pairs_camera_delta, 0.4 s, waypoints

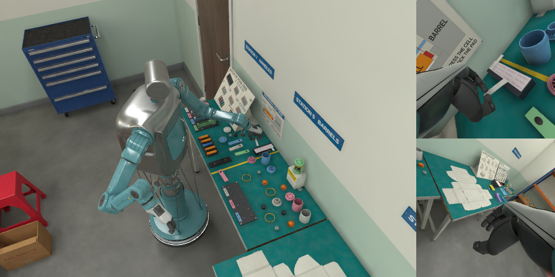R -178 383 1338, 8 70 71, 74 44 -51, 38, tips 15 20 125, 21 73 125, 4 73 125. L 320 9 2037, 7 67 74, -99 15 -4, 1, tips 18 -34 106, 19 -56 108, 7 -44 66. Base. Camera 1536, -7 -70 -71

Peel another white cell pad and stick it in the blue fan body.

R: position x=+0 y=-1 z=+0 grip=+1 thumb thumb_x=-1 thumb_y=-1 thumb_z=+0 middle middle_x=+0 middle_y=+0 middle_z=+1 | L: position x=-84 y=-36 z=+41 rotation rx=+3.9 ry=+11.4 rz=+11.4 grip=-1 thumb thumb_x=+0 thumb_y=-4 thumb_z=-2 index index_x=+1 index_y=+4 index_z=-2 middle middle_x=+0 middle_y=+0 middle_z=+0 | base forward=+0 left=-1 turn_left=+0.0
